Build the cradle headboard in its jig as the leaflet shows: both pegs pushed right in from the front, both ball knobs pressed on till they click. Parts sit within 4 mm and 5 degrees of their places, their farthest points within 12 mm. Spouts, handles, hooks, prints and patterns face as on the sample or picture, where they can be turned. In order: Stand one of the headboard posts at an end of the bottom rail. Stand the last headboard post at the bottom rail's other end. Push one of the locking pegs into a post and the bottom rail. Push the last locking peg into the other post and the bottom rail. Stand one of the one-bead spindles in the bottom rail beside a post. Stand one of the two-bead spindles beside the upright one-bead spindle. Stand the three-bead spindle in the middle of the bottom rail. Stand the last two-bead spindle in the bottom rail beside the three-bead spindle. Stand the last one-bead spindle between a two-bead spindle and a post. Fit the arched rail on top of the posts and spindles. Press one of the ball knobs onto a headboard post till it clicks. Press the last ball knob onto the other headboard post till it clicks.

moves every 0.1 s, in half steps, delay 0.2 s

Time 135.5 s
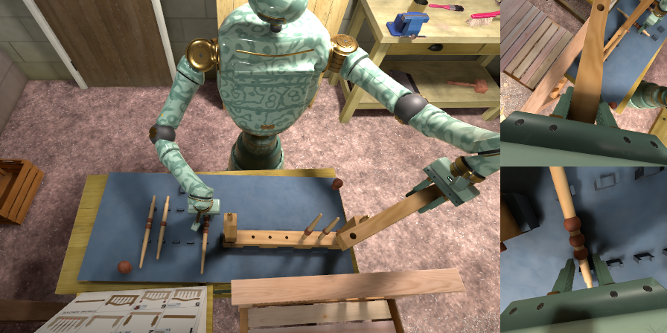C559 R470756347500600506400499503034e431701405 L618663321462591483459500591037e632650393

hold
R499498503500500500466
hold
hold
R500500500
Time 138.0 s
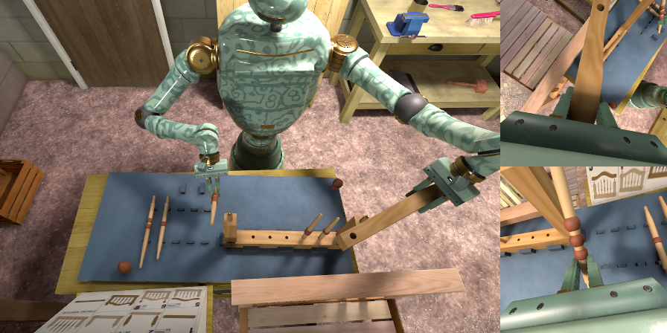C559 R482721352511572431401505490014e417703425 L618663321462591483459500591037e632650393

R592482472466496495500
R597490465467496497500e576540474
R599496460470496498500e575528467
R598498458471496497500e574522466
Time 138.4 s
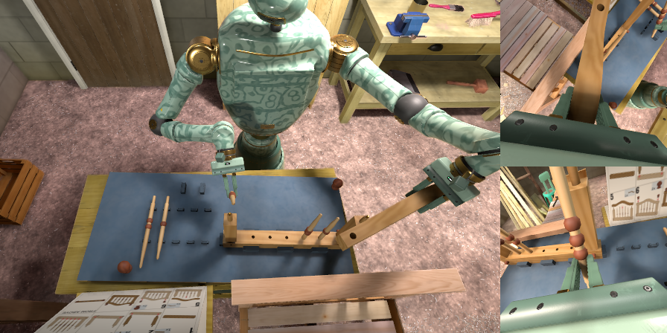C559 R498717348515553417401505485014e428712423 L618663321462591483459500591037e632650393

R597500456473496496500e574514466
R595504453474496498500e574508464
R593508449474496498500e573500462
R588510445474494498500e571494463
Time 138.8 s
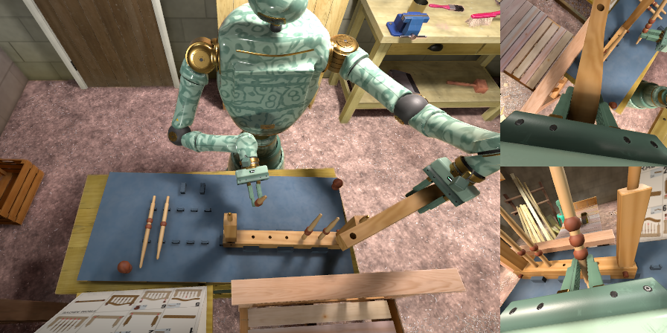C559 R520717339518534408402503482014e445717416 L618663321462591483459500591037e632650393

R577514440476494497500e565488464
R562518441478496498500e558484465
R539518450484496499500
R519516463491498500500
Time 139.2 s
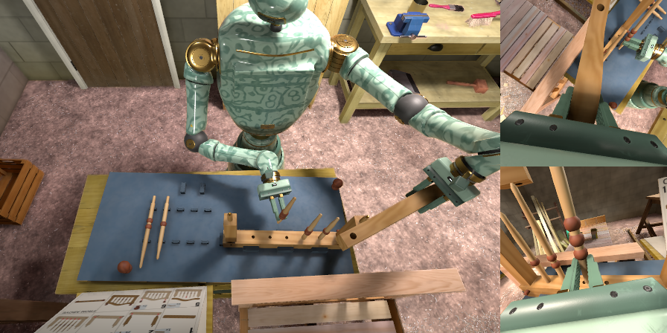C559 R539719326521514403402501479014e461716408 L619663321462591483459500591037e632650393

R503510480496500500500
hold
R497500499
hold
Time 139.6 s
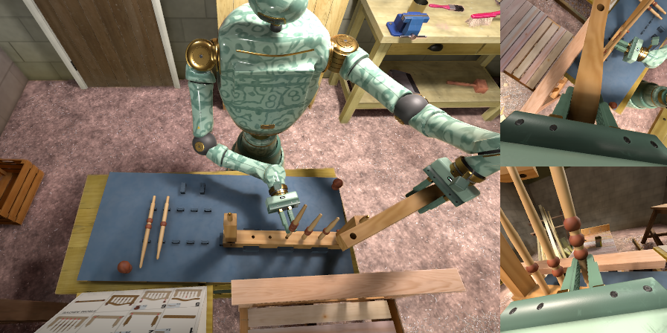C559 R545722318523506403403499477014e468714405 L618663321462591483459500591037e632650393

hold
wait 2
R498506501501500497500
R499514503
R499514503
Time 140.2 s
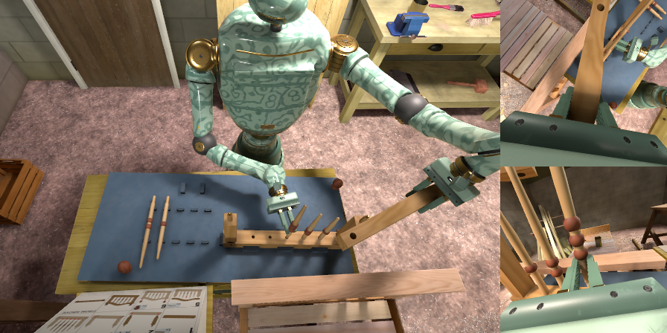C559 R545723318522506403403499477014e468714405 L618663321462591483459500591037e632650393

R498512501
R501516502
R501522502
R499526503
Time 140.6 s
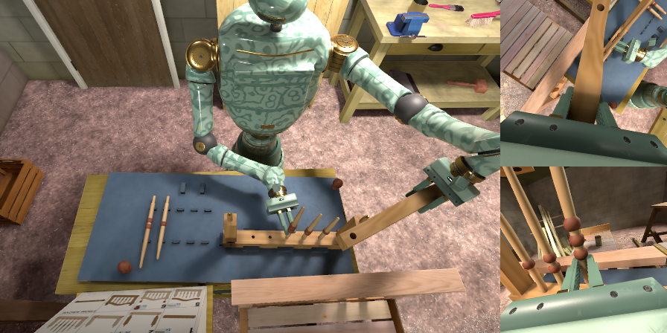C559 R545726318522506403403500478014e469714405 L618663321462591483459500591037e632650393

R498538501
R501538497
R500530500
R500528500
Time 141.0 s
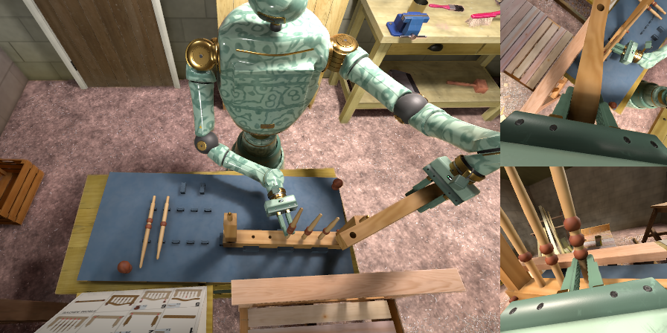C559 R545732318522505403403500478014e471716407 L618664321462591483459500591037e632650393

R500526500
R500514500e500498496
R499506498
hold
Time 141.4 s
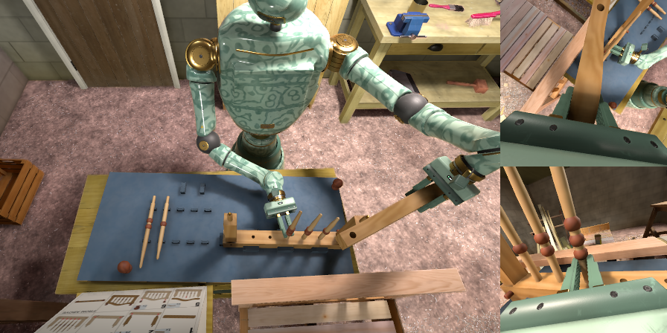C559 R545735318522505403403500478014e472716407 L618663322462591482459500591037e632649393

R498504501
hold
hold
R500500500500500500500
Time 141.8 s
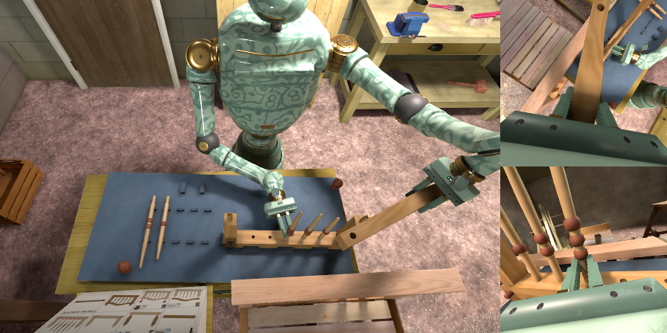C559 R545735318522505403403500478014e471715406 L618663321462591483459500591037e632650393

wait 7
R500498500500500500518
hold
hold
R495500512504500500500
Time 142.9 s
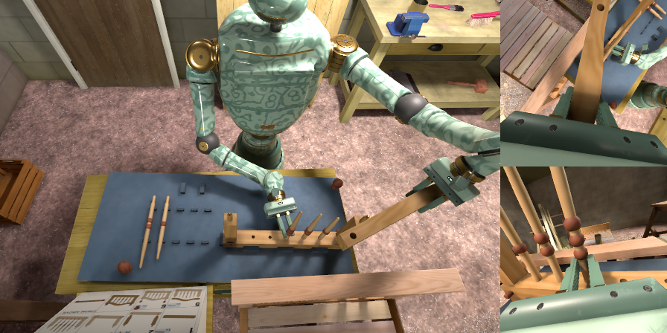C559 R545735318522505403403500478031e471715406 L618663321462591483459500591037e632650393

R490504528509502500500
R472506542516502501500
R448504552523504501500
R422502550529504503500e423508529
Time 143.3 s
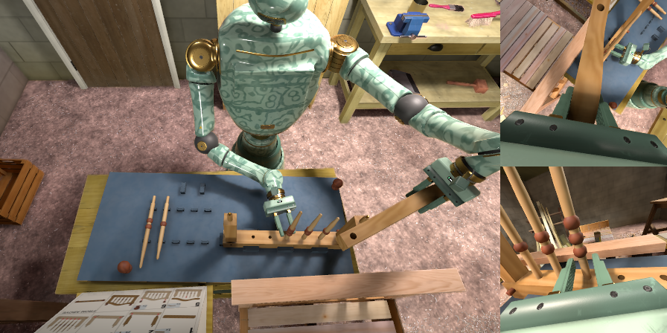C559 R544735321522509403402500478032e469717408 L619663321462591483459500591037e632650393

R405500538533504503500e412496521
R399500526533504503500e414488518
R397500520531504504500e417480514
R396500516531506504500e419472509
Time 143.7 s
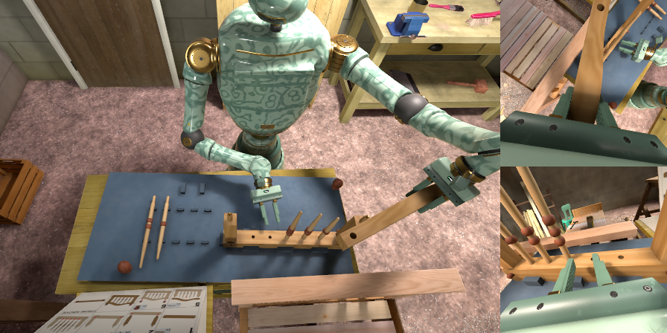C559 R528736331519530407402503481032e453718414 L618663321461591483459500591037e632650393

R395500515533506503500e421464508
R394500513531504504500e421458508
R394500513531504504500e422450507
R394500513533504503500e426444505
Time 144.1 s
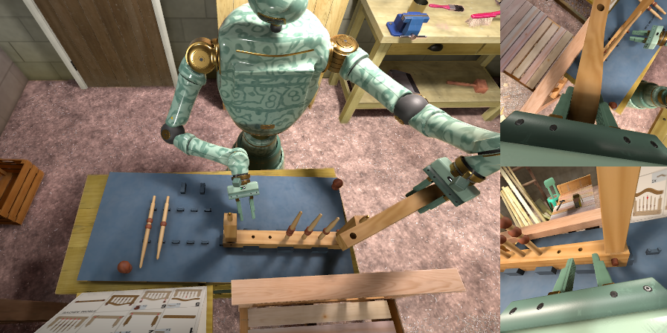C559 R506736335515552416401505485032e435713417 L618663321462591483459500591037e632650393

R393500511531504504500e429438508
R393500511531504504500e435434509
R393498511533506503500e442432510
R394498513534506505500
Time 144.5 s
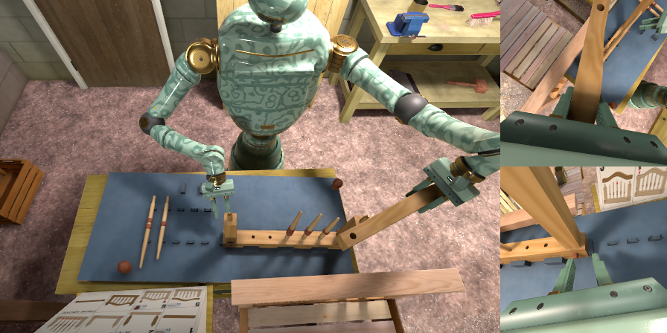C559 R480736338511573432401506490032e414697420 L618663321462591483459500591037e632650393

R395498515532504506500
R394498513531504504500
R394498513531504504500
R393500515533504503500
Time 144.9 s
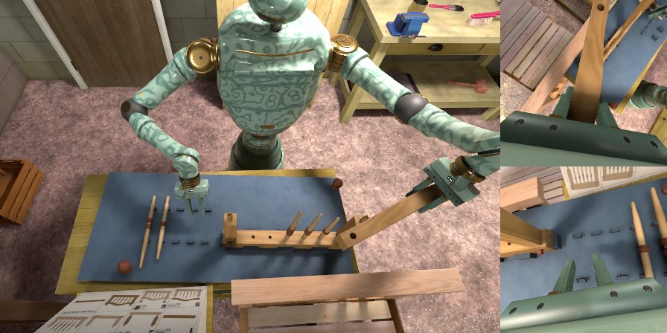C559 R457736341507587452400505494032e404683422 L618663321462591483459500591037e632650393

R396502516534504505500
R397506515534504505500
R398512517536504504500
R412524517534506505500
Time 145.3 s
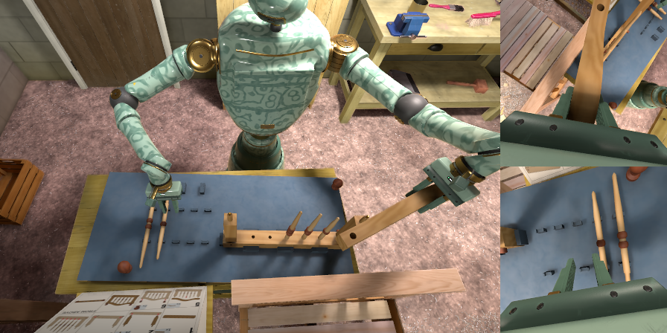C559 R436736343505596472400504498032e401677423 L618663321462591483459500591037e632650393

R435540514531506504500
R460544510527504504500
R483540507518502504500
R497528504508500503500
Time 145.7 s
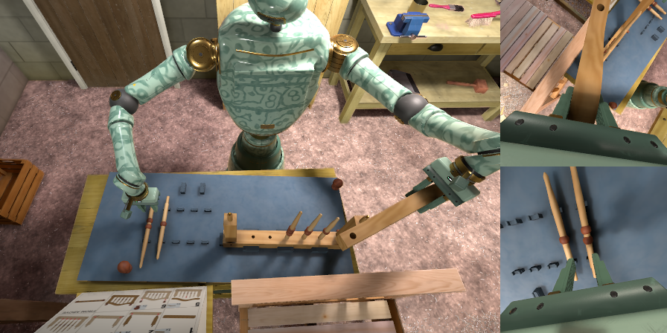C559 R417741347502600497400503503032e403677419 L618663321462591483459500591037e632650393

R499512503
hold
hold
hold
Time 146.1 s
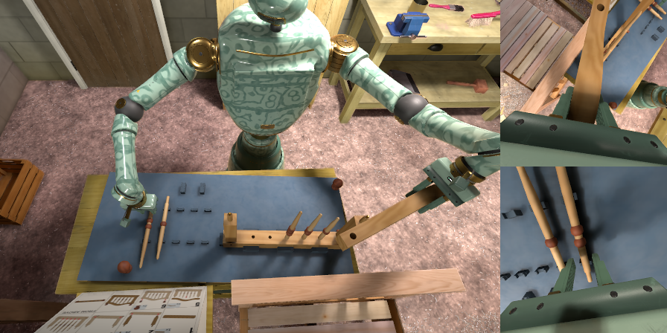C559 R415747347501600506400501503032e407680415 L618663321462591483459500591037e632650393

R500508500
R501520502
R501532502
R500536500
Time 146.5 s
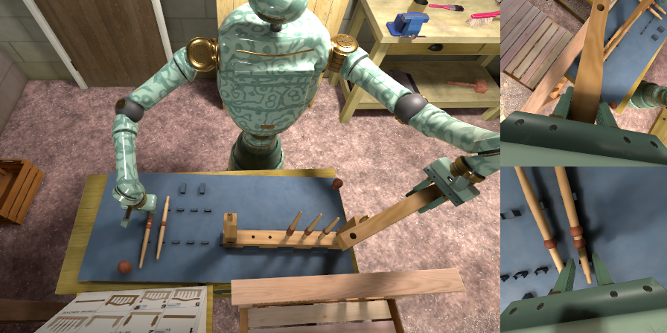C559 R415749347501600505400501503032e407681415 L618663321462591483459500591037e632650393

R500530500501500502500
R499518503
R501508502
hold
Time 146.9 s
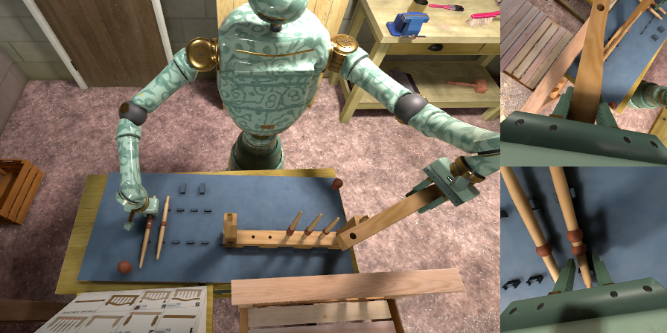C559 R415756347500600506400500503032e409684414 L618663321462591483459500591037e632650393

hold
hold
R500498500500500500468
hold
hold
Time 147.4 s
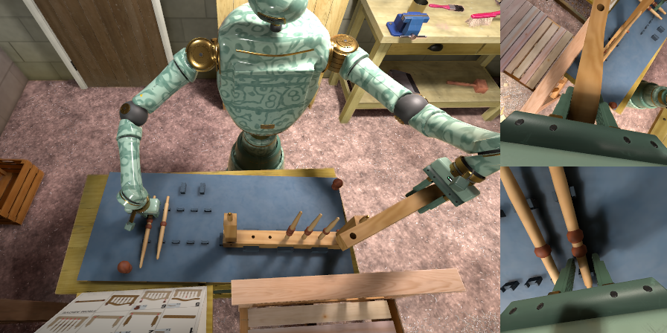C559 R415756347500600506400500503032e409684414 L618663321462591483459500591037e632650393

R499498503
R499490503496500500500
R502474499490500498500
R514458497483498498500
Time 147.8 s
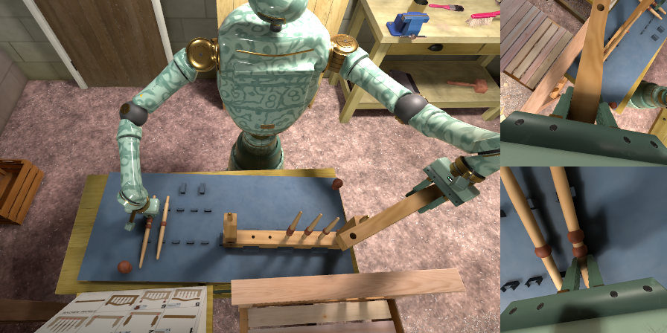C559 R415756347500600506400500503014e409684414 L618663321462591483459500591037e632650393

R530444498476498497500
R549440499469496496500
R568448501466494495500
R579458499465494494500
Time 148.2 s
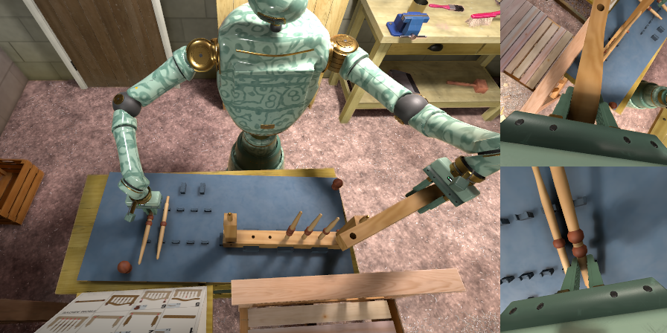C559 R420746346501599490400501502014e404680420 L618663321462591483459500591037e632650393

R584466501463496494500
R589468501464496496500
R590468500464494496500
R590468500463494494500
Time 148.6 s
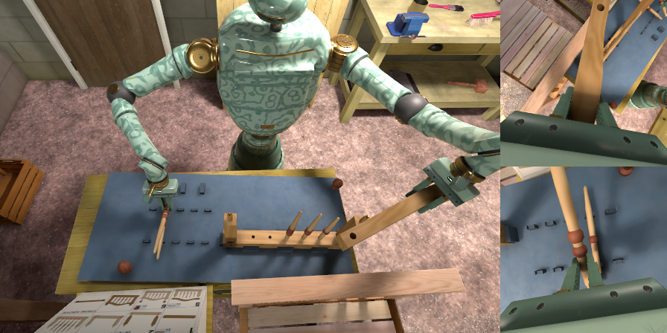C559 R437738346504593464400504497014e399675428 L618663321462591483459500591037e632650393

R591470502463494494500
R591470502464494496500
R591468502464496496500
R592468499463496494500
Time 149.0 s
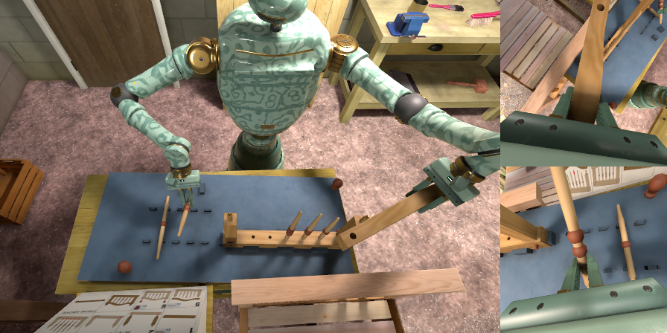C559 R460730346509578438401505491014e401682429 L618663321462591483459500591037e632650393

R592470499464496496500
R595470496464496496500
R597470487464496496500e566576484
R598476480465496498500e574568477
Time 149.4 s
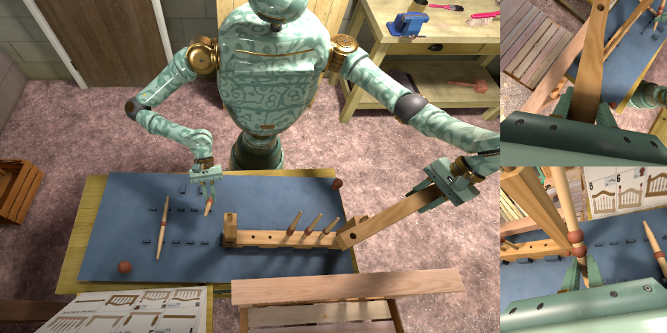C559 R478725346513561422401505487014e408693428 L618663321462591483459500591037e632650393

R598480471467496497500e581560473
R596484463471496497500e582550471
R593488458474496498500e582538466
R590492453474496498500e578528464
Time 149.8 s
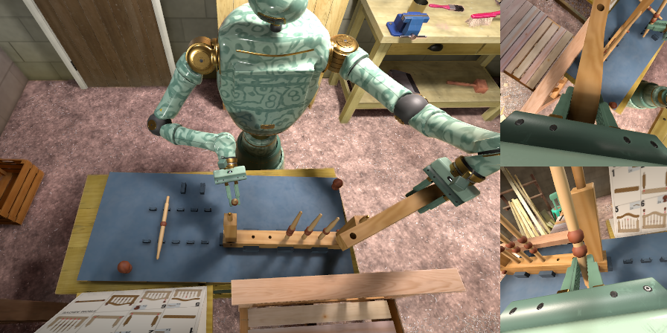C559 R500720341517539410402503483014e424709423 L618663321462591483459500591037e632650393

R590496448474494498500e577518462
R581502444474494498500e571508463
R566508441477496499500e563500465
R547512444481496499500e550496470
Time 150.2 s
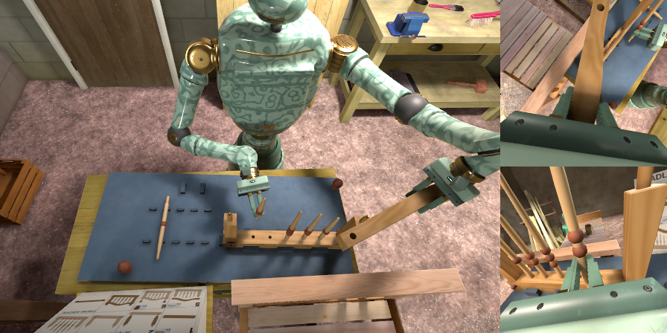C559 R521719330520520404402501480014e443716415 L618663321462591483459500591037e632650393

R526514455488496499500e531494477
R508512473494498501500e515494485
R499506489
hold
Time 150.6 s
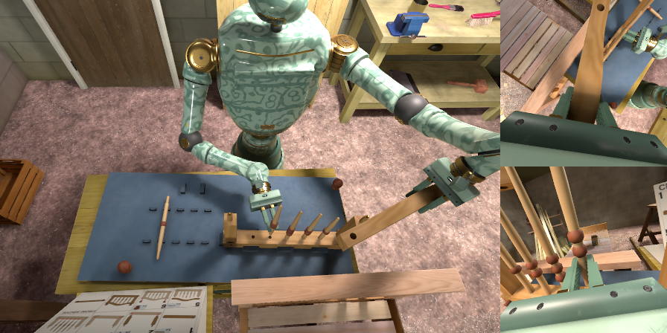C559 R530721319523508403403500477014e455715409 L619664321462591483459500591037e632650393

R497500499
hold
R498500501
hold
hold
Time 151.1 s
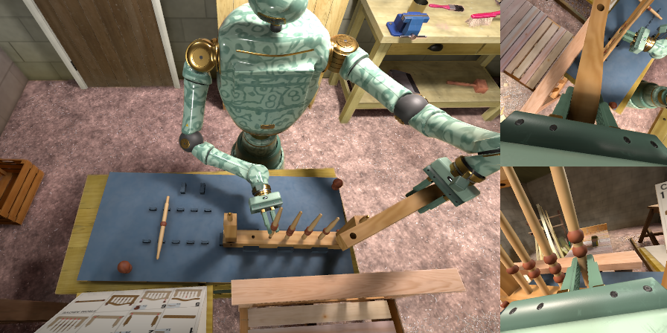C559 R530722318523507403403499477014e455715408 L618663321462591483459500591037e632650393

hold
R498504501497500499500
R498510501
R499510503
R499510503
R500518500
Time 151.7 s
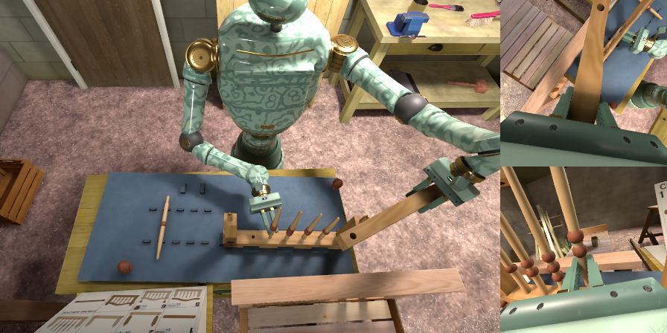C559 R529723318523506403403499477014e455715409 L618663321462591483459500591037e632650393

R500524500
R499526503
R500530500
R500530500
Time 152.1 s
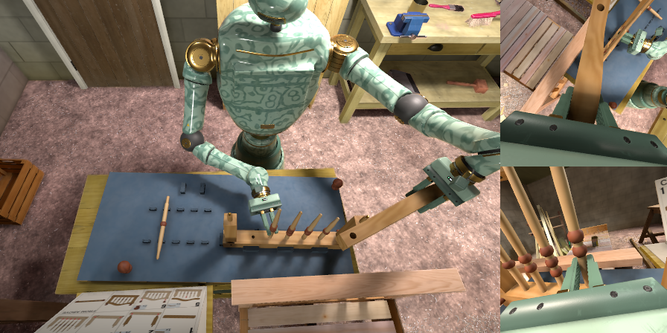C559 R530727318523506403403500477014e456716410 L618663322462591483459500591037e632650393

R498530501
R498530501
R501526502
R500516500e501500497
